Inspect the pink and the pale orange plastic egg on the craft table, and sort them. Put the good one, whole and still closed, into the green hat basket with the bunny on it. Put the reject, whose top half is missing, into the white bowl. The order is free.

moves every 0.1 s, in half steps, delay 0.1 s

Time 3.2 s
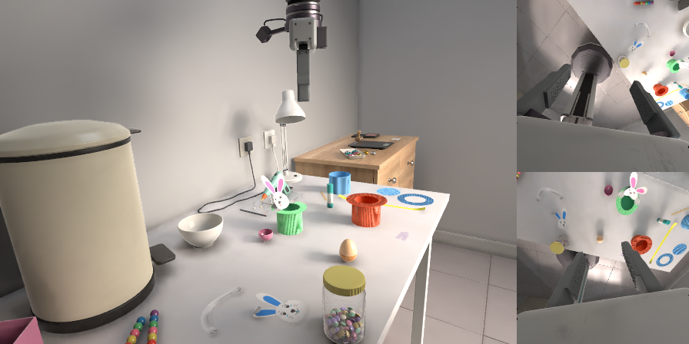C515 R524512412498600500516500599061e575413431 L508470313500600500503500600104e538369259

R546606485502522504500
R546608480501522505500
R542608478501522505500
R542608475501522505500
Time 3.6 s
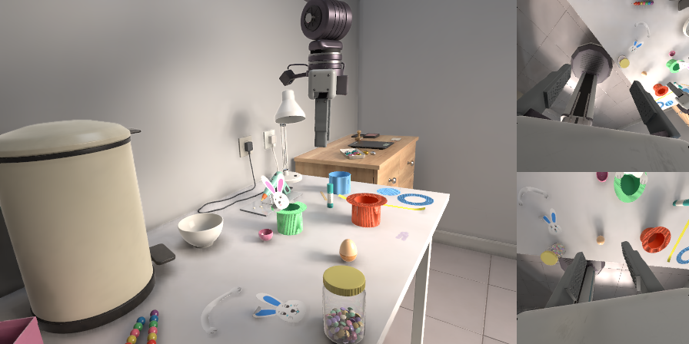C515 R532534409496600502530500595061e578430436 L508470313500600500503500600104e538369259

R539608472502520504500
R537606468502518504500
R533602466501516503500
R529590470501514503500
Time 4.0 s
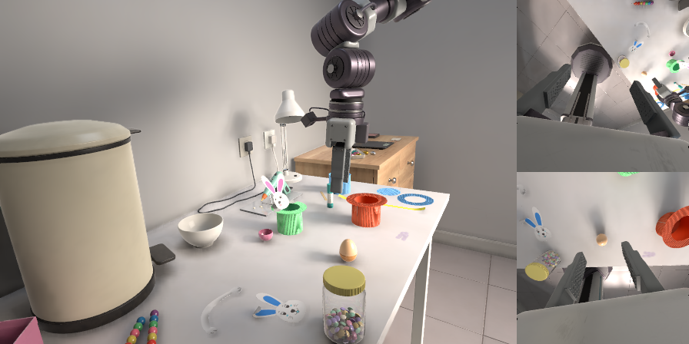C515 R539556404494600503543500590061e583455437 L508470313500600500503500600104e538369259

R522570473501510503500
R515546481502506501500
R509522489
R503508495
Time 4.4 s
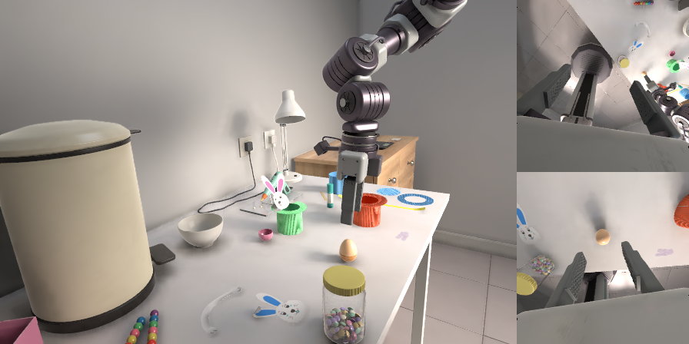C515 R543569399493600504549500587061e588471434 L508470313500600500503500600104e538369259

hold
hold
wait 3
R504496498
hold
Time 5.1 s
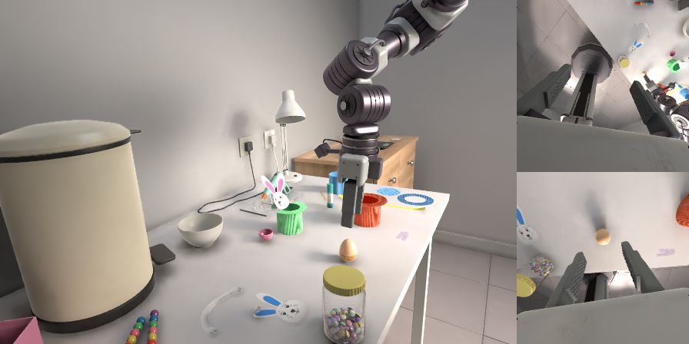C515 R543570399493600504549500587061e588473433 L508470313500600500503500600104e538369259

hold
R501496498
hold
hold
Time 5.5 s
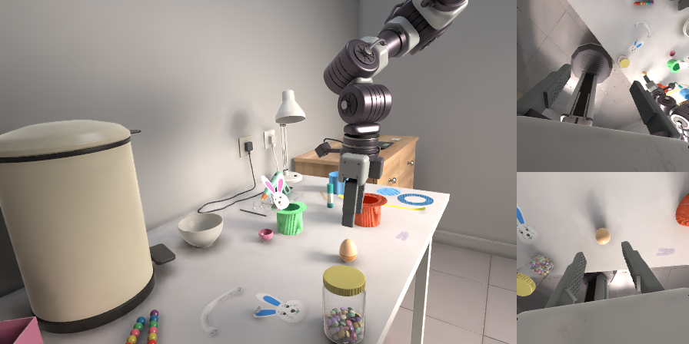C515 R543570399493600504548500587061e588472433 L508470313500600500503500600104e538369259

R500512500500500500489
R499528502
R496546502
R494556503
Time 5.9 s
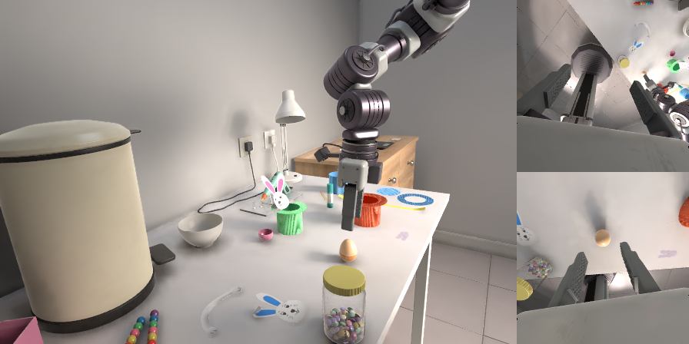C515 R543573399493600504548500587053e589474433 L508470313500600500503500600104e538369259

R495558501
R497550501
R500536500
R500524500
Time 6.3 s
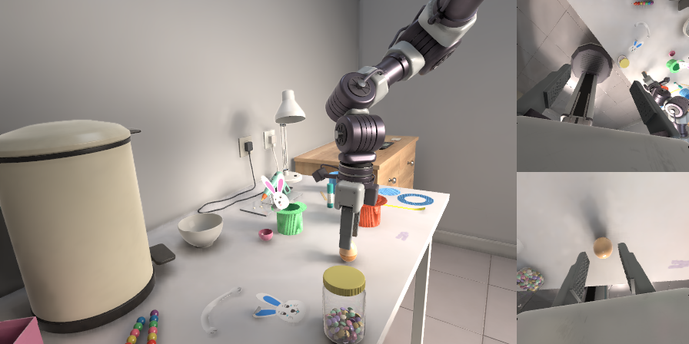C515 R542584400493600504548500587050e591483429 L508470313500600500503500600104e538369259

R501514498
hold
hold
R501498498500500500481
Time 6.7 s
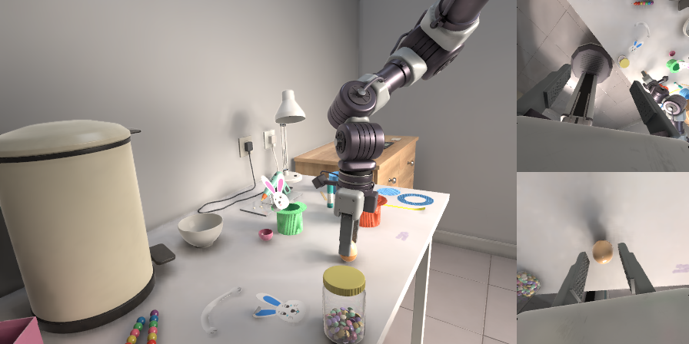C515 R542587400493600504548500587050e592486427 L508470313500600500503500600104e538369259

hold
hold
hold
hold
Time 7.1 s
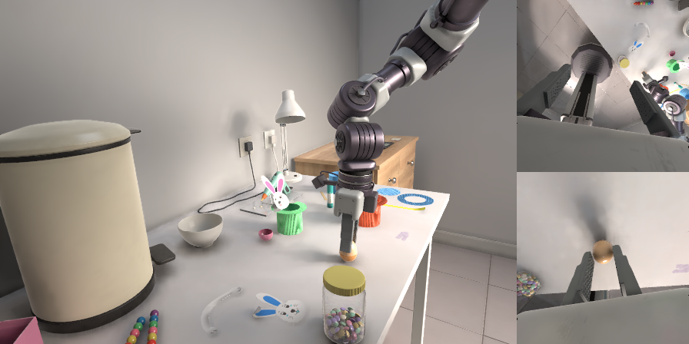C515 R542587400493600504548500587033e592486427 L508470313500600500503500600104e538369259

hold
hold
hold
R501480498
R500460500
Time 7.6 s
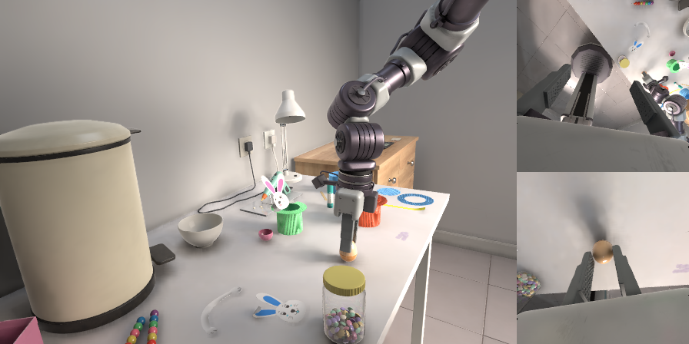C515 R542587400493600504548500587032e592486427 L508470313500600500503500600104e538369259

R499434502501504503497
R496416507502510504496
R484410528503520502509
R470420549505528503490
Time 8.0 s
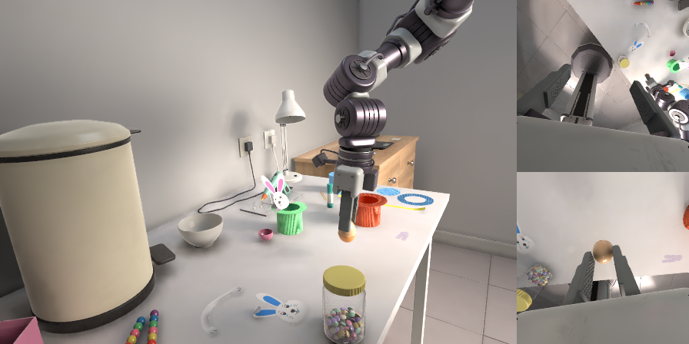C515 R541574401492599505552500585030e590477431 L508470313500600500503500600104e538369259

R456448569504534505500
R447474580506536506500
R456492569504530505508
R476496537502516504500
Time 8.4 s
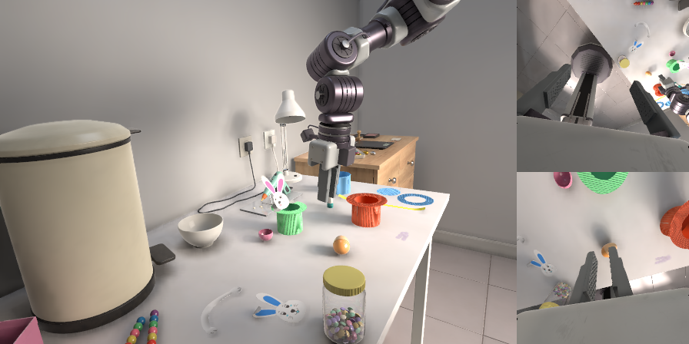C515 R532565415491599511570499571021e586468435 L508470313500600500503500600104e538369259

hold
hold
R502498497500500500500
R503498499
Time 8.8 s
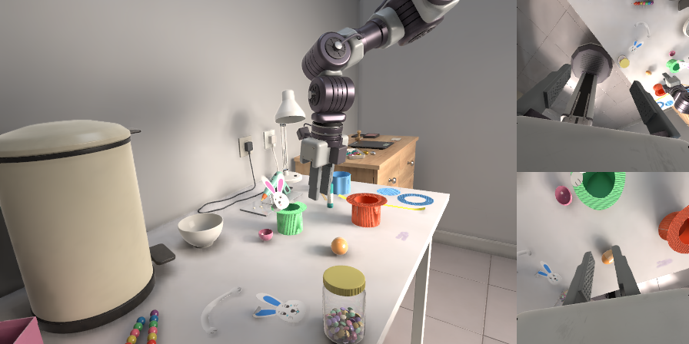C515 R530565418490599511573500568031e585468435 L508470313500600500503500600104e538369259

hold
hold
hold
hold
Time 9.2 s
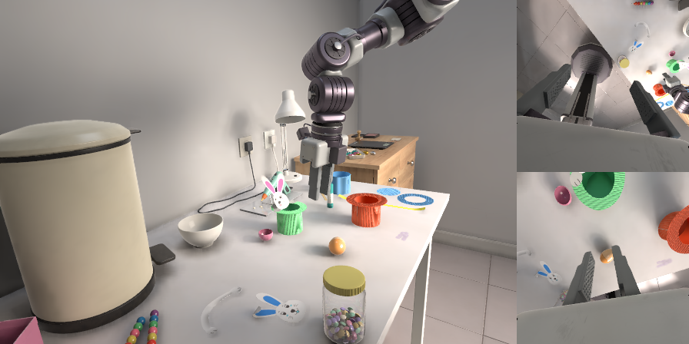C515 R530565418490599511573500568031e585467435 L508470313500600500503500600104e538369259

R500500509494508499531
R497502521486516497500
R497502530478524494500
R500504528476526493500
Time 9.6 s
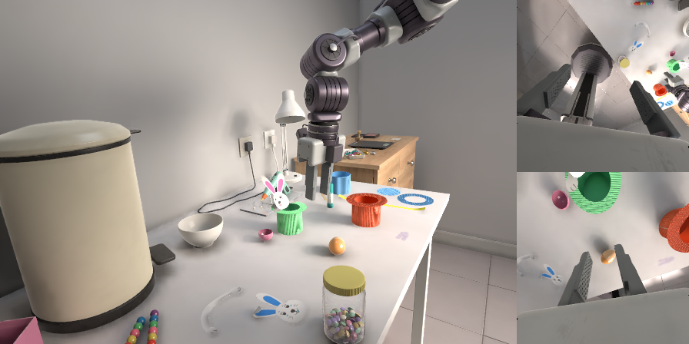C515 R529565421492600506578502563043e585467435 L508470313500600500503500600104e538369259

R502504524475528495500
R504504521475528495500
R506506517476528493500
R508508514474528492500
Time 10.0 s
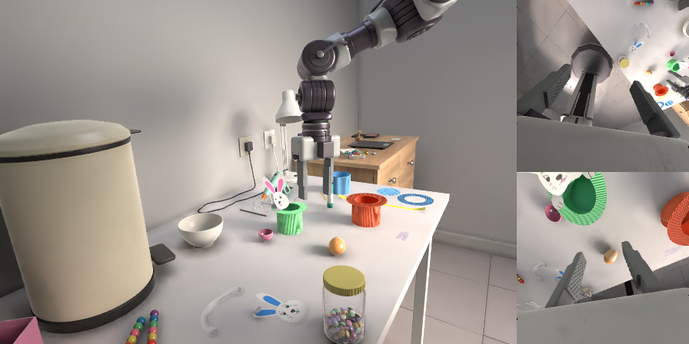C515 R529566426496599489589508546062e585466435 L508470313500600500503500600104e538369259

R512512507474528492500
R517514503475528495500
R519516495475528495500
R520514489476528493500
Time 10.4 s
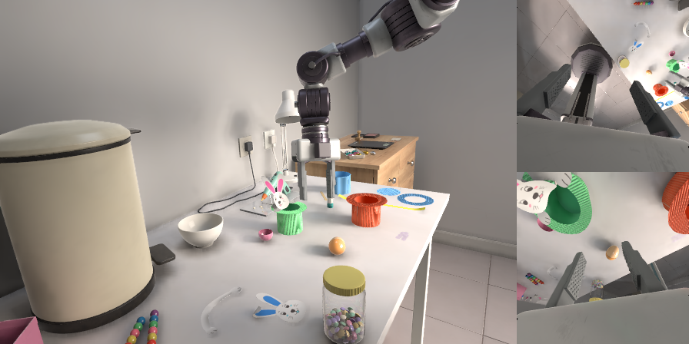C515 R531569428497596473596510526062e584471434 L508470313500600500503500600104e538369259

R519512483476528493500
R521512480476528493500
R520510477474528492500
R521510475474528492500
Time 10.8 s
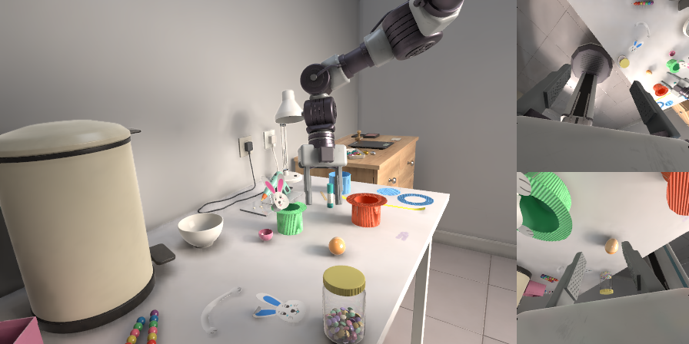C515 R535572425495590458600508505062e584475432 L508470313500600500503500600104e538369259

R520510472475528495500e500514496
R521512471475528495500
R523510472478524494500
R520510472482520495500
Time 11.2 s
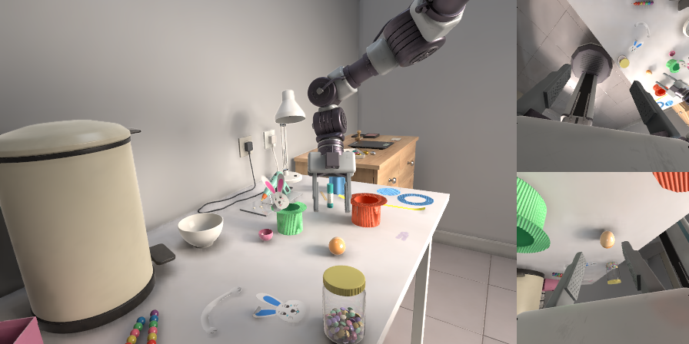C515 R539575420489582444599503485062e585479431 L508470313500600500503500600104e538369259

R514506480490512497500
R509502489
hold
R502496497
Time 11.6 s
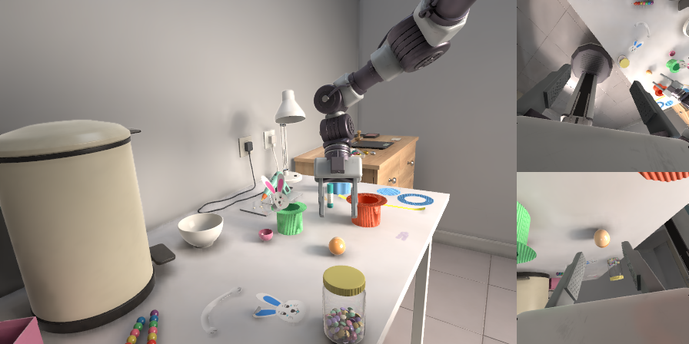C515 R541576417486578440598500478062e587482430 L508470313500600500503500600104e538369259

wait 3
R499508490500500500487
R497520482
R492536470
R492546466
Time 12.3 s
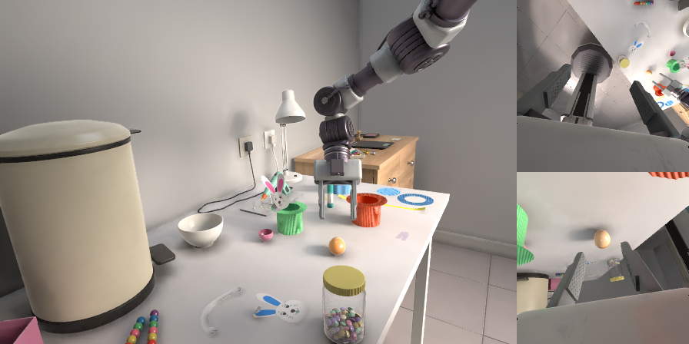C515 R540578416486578439598500478056e586483429 L508470313500600500503500600104e538369259

R490546465
R495540469
R498530476
R498520483
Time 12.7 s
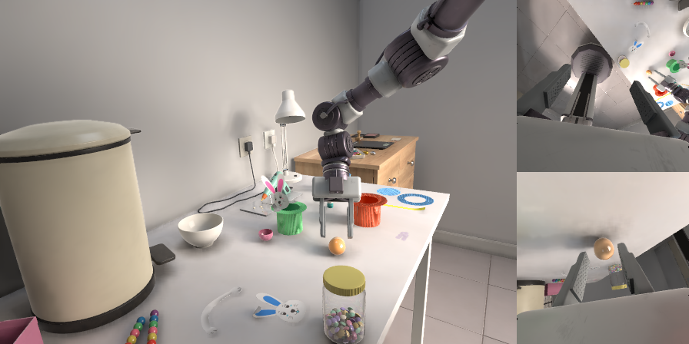C515 R538587410487578439598500478049e584491425 L508470313500600500503500600104e538369259

R500510488
hold
hold
R501496498500500500485
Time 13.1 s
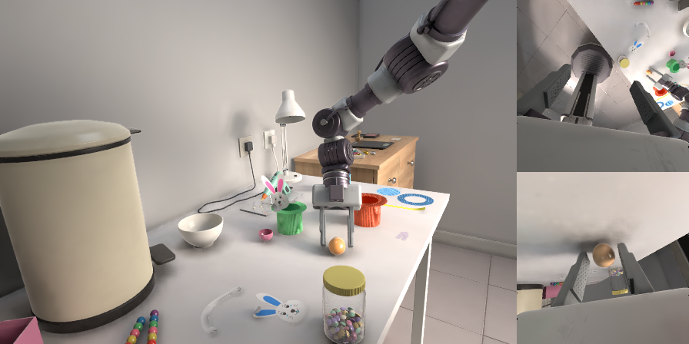C515 R538591407486578439598500478049e583493424 L508470313500600500503500600104e538369259

hold
hold
hold
hold
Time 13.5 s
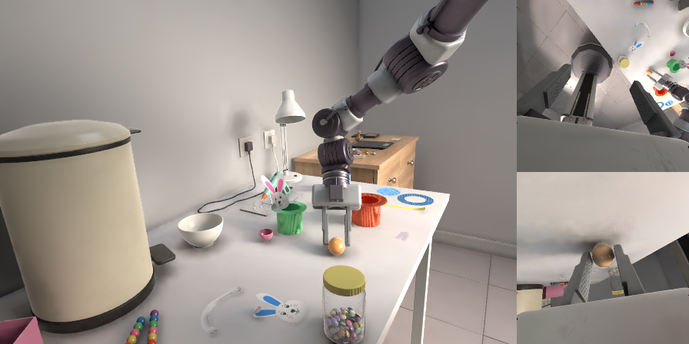C515 R538590407487578439598500478037e583493424 L508470313500600500503500600104e538369259

hold
R502480497
R504460498502500501500
R504440500506496501500
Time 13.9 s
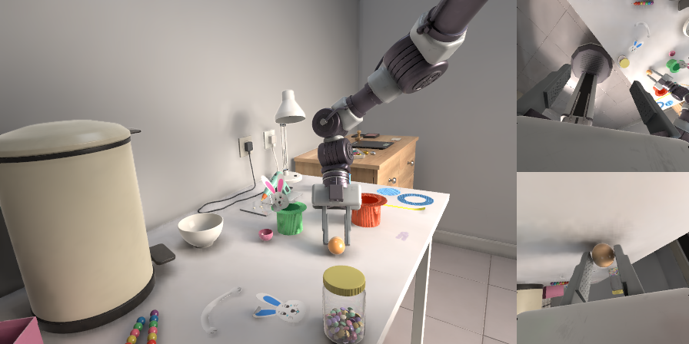C515 R537589407486578439598500478036e584492424 L508470313500600500503500600104e538369259

R502432504512490502500
R501436507520482505500
R499446511524476507500
R495456513528474507500
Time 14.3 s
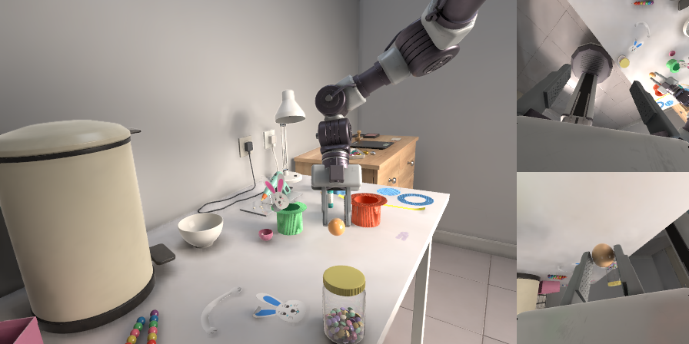C515 R538578409489583445599503484036e591483429 L509470313500600500503500600104e538369259

R491464516528474507500
R488472521528474507500e488458516
R485476526528474507500
R485482531529476505500
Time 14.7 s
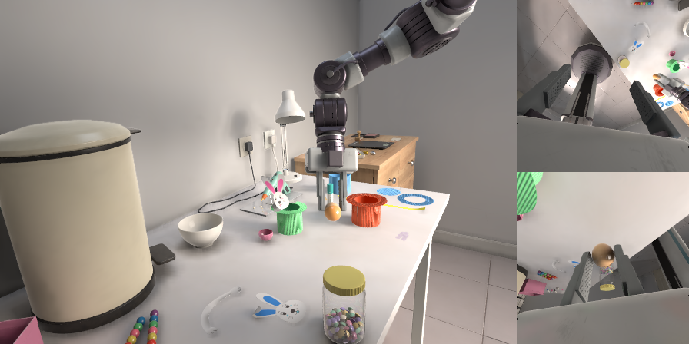C515 R536571412493592461600509503036e592474433 L508470313500600500503500600104e538369259

R482488531529476505500
R481490533528474507500
R478490534530474508500
R478490534530474508500
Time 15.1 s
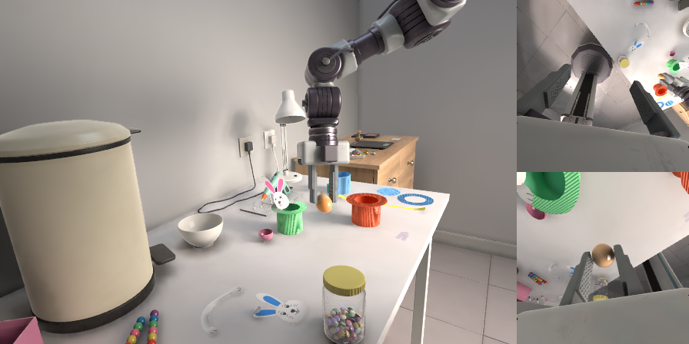C515 R532568419495597478597510522036e588469434 L508470313500600500503500600104e538369259

R477490533531474506500
R476488534529476505500
R476488534529476505500
R474488538529474505500
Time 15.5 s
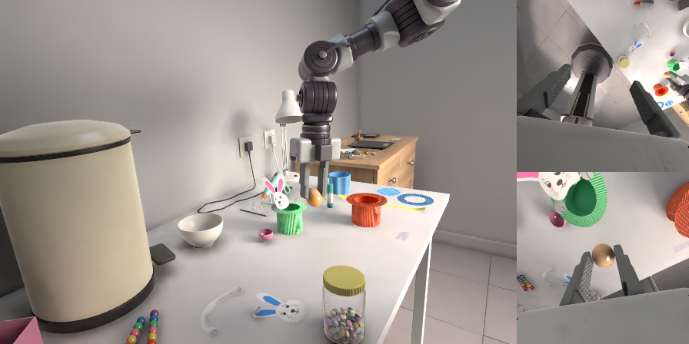C515 R527567426492600497591508541036e586469435 L508470313500600500503500600104e538369259

R471486539528474507500
R471484539526478508500
R475486532520484505500
R485490519512490502500
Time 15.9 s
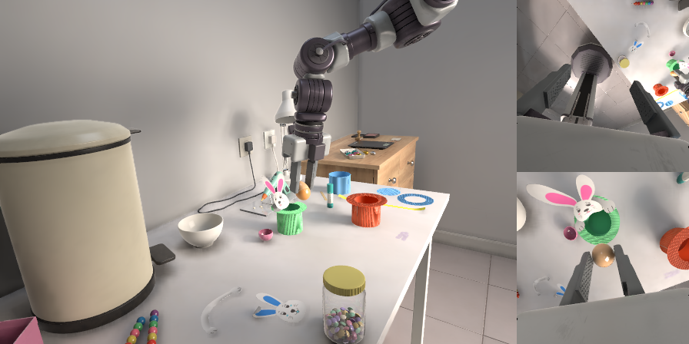C515 R521565434487598515582502557036e584469434 L508470313500600500503500600104e538369259

R493496508
R502498501502500501500
hold
hold
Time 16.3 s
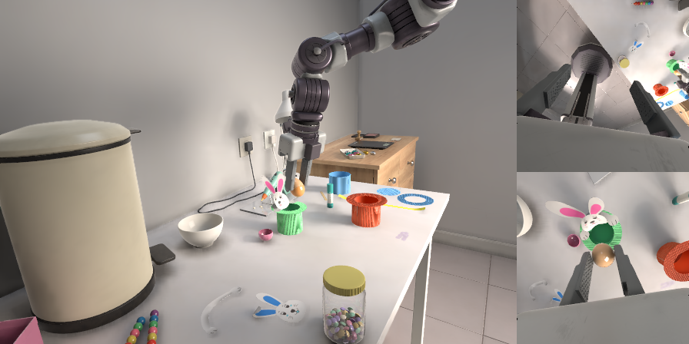C515 R519564436485597519580500560036e583470434 L508470313500600500503500600104e538369259

hold
R492508509
R484520521
R480534528
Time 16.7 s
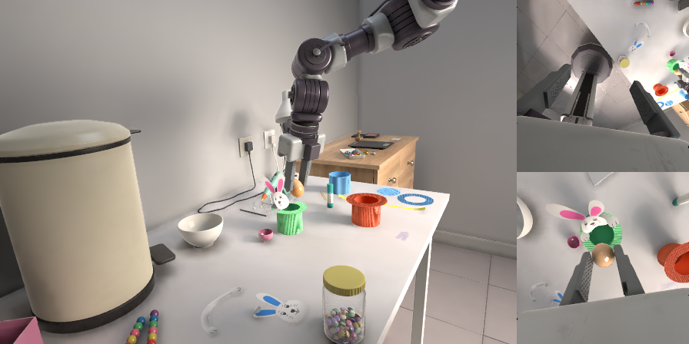C515 R518565438485597519580500560036e583470434 L508470313500600500503500600104e538369259

R481542526
R488542516
R496536507
R500528500
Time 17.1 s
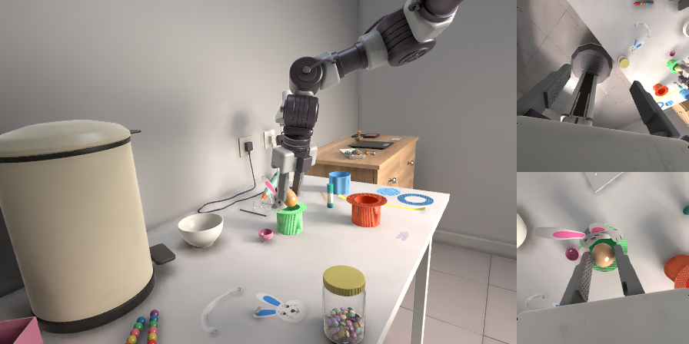C515 R514573442485597519580500560036e581478431 L508470313500600500503500600104e538369259

R504526498502500501506
R502516497
R503504499500500500500
hold
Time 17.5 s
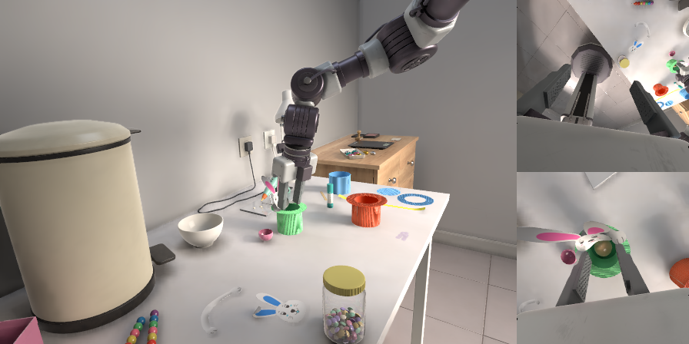C515 R514578442485597520580500560042e581482430 L508470313500600500503500600104e538369259

hold
hold
R507484492
R509470484
R501450478502502501500
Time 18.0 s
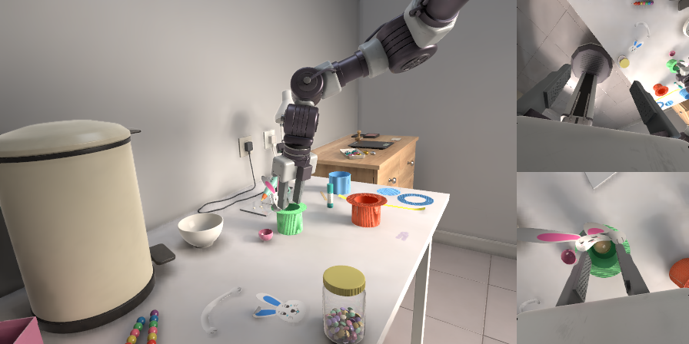C515 R515577442485597519580500560042e581482430 L508470313500600500503500600104e538369259

R486444471505504503519
R460460473512512507500
R444486473517520510500
R443508467520524509500
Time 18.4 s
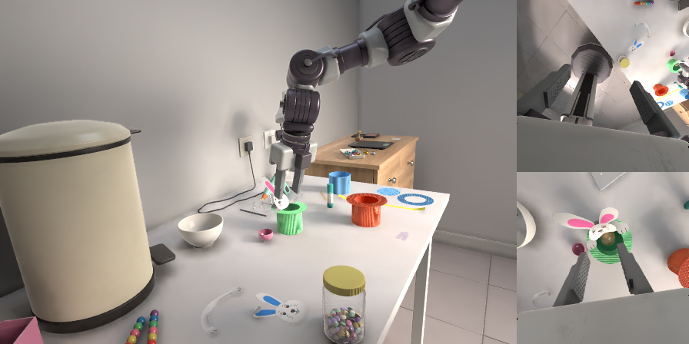C515 R512568438484596524582500557051e580479431 L509470313500600500503500600104e538369259

R457516462522524510500
R472524452521524512500
R481526448521522512500
R487522454516516509500
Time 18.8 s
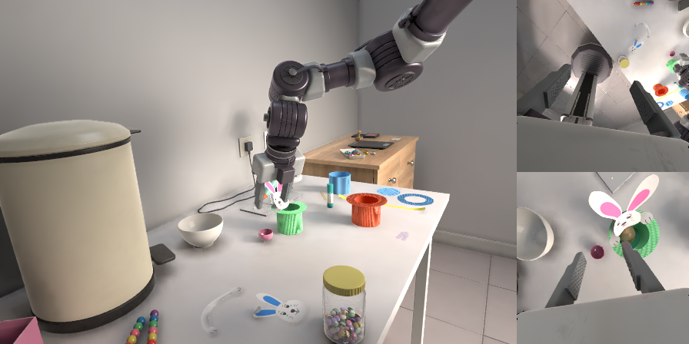C515 R502571430482590539590499543061e571493423 L508471313500600500503500600104e538369259

R492514466510510506500
R498508480e496528475
R500502491502502501500e503520483
R504500498e506514490
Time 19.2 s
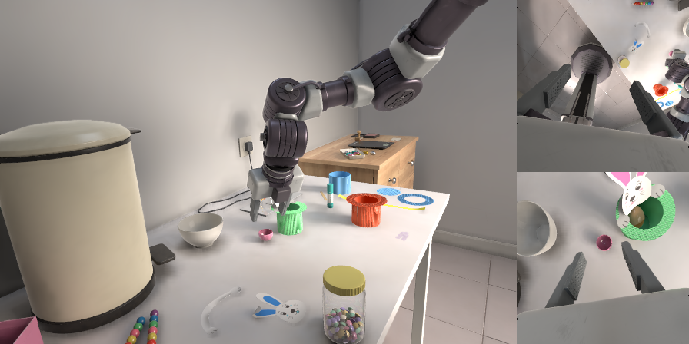C515 R500575424482586548594500535061e568501416 L508470313500600500503500600104e538369259

Re507510492
hold
hold
hold
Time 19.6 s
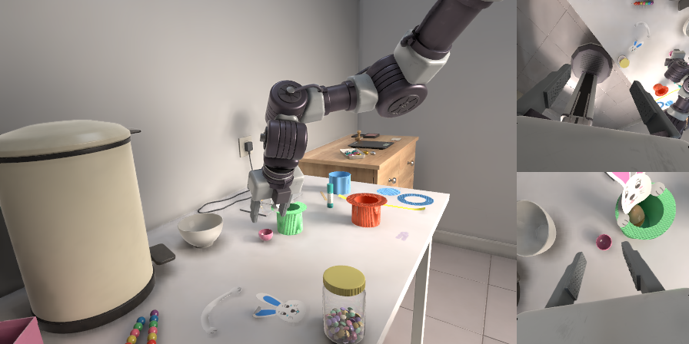C515 R500575423482586548594500535061e569504414 L508470313500600500503500600104e538369259

R498508503500502500488e504504498
R497522510500504500500e506506497
R495540518500506500500
R493548524502508501500
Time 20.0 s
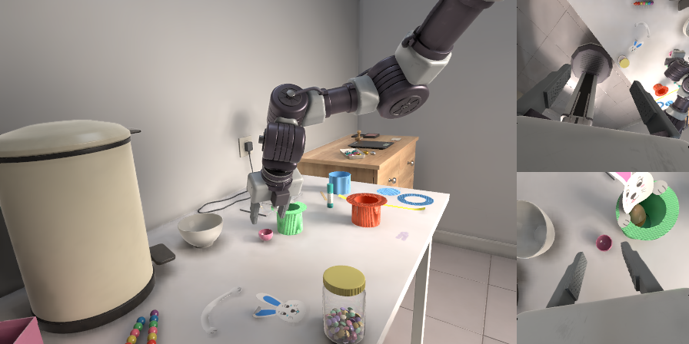C515 R500578424483586548594500533056e570504413 L508470313500600500503500600104e538369259

R492546526502510501500
R494540522502508501500
R497530517501506503500
R498522512
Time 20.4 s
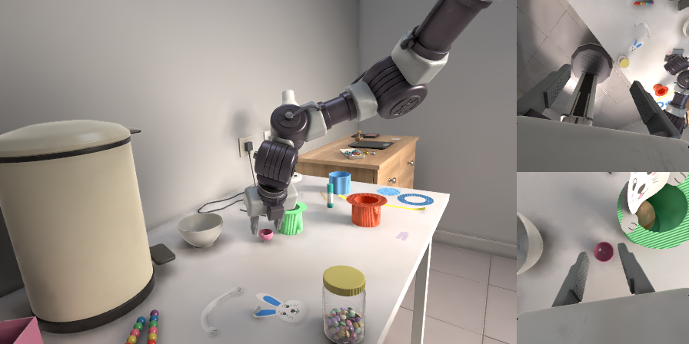C515 R498587429486586549596499528049e568504413 L508470313500600500503500600104e538369259

R501510507
R502502501500500500500
hold
R501496498500500500485
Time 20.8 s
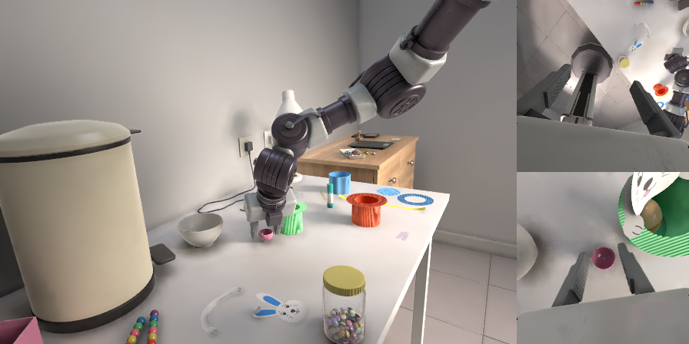C515 R498591431486586550596500526049e567504413 L508470313500600500503500600104e538369259

hold
hold
hold
hold
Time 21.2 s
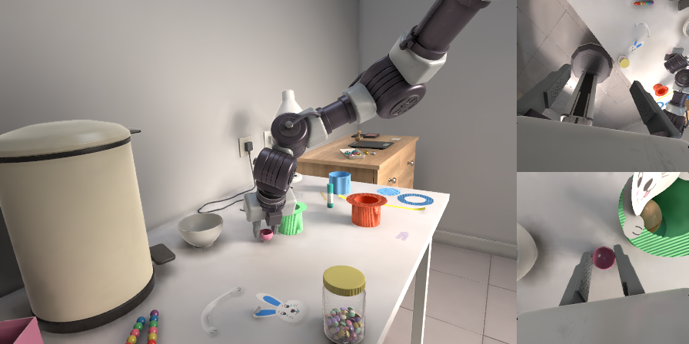C515 R498590431486586550596500526036e567504413 L508470313500600500503500600104e538369259

hold
R501482498
R501464498
R499440497500498500500
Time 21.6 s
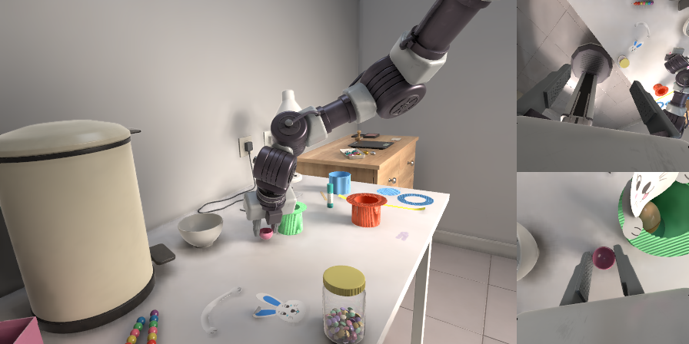C515 R498589431486586550596500526036e567504413 L508470313500600500503500600104e538369259

R496424495500492500500e499492506
R479414493500482500500e490484510
R461416492500472500500
R438438488500468500500
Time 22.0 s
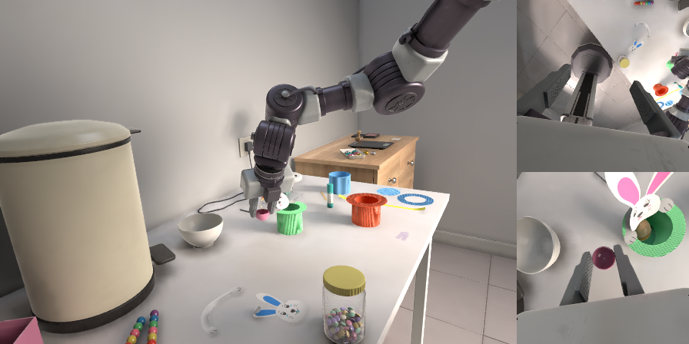C515 R495574430482586548594500534036e568502415 L508470313500600500503500600104e538369259

R426466485500466500500
R416484482498466499500
R412488480497464501500
R415490479499468502500
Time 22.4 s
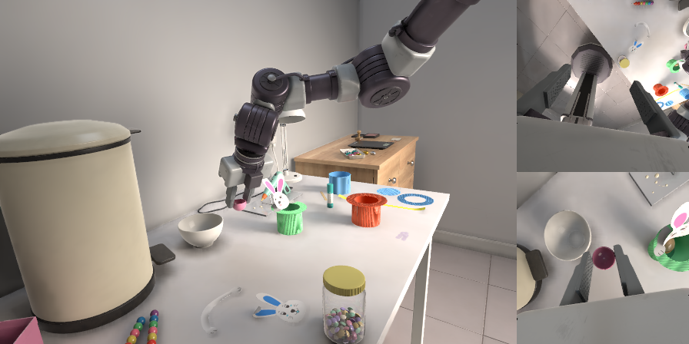C515 R480568428472586542583500555036e562499416 L508470313500600500503500600104e538369259

R421490480499472502500
R437492485499480502500
R458494490499488502500
R479496493500494500500
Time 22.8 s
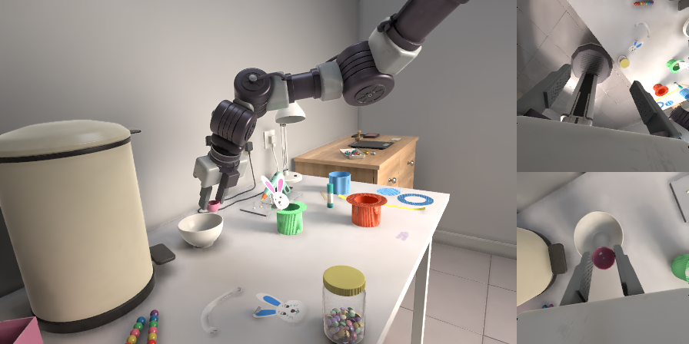C515 R465567425465586536573501568036e554497414 L508470313500600500503500600104e538369259

hold
R499496497
hold
hold
R493510508
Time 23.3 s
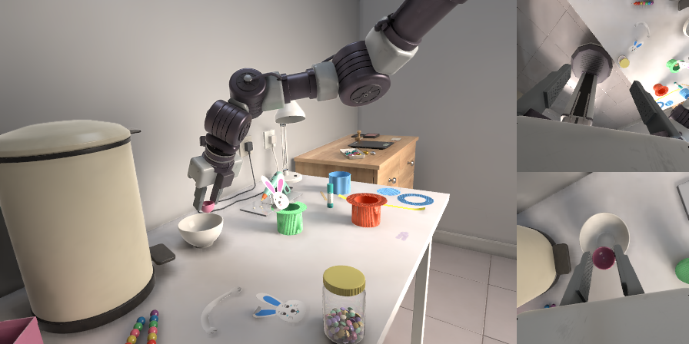C515 R463567424464586535572501570036e551497413 L508470313500600500503500600104e538369259

R482526520
R471548530
R467564534
R476572526
